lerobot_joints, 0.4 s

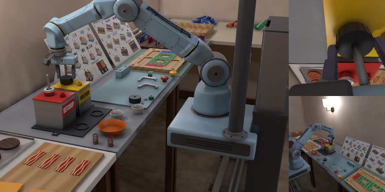R joints -18 49 -15 68 -9 75 58, 686 112 155, 0 0 -100, -97 -23 0, 53. Torso joints 513. Base. Camera -178 1432 688, 32 -87 -38, -94 -34 -1
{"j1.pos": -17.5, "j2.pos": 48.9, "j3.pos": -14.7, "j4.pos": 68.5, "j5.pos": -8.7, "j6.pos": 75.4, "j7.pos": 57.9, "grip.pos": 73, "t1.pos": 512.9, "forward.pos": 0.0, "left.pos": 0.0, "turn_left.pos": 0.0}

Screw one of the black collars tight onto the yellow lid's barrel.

{"j1.pos": -23.3, "j2.pos": 49.7, "j3.pos": -29.3, "j4.pos": 72.1, "j5.pos": 3.6, "j6.pos": 75.5, "j7.pos": 102.6, "grip.pos": 60, "t1.pos": 512.7, "forward.pos": 0.0, "left.pos": -0.1, "turn_left.pos": 0.0}
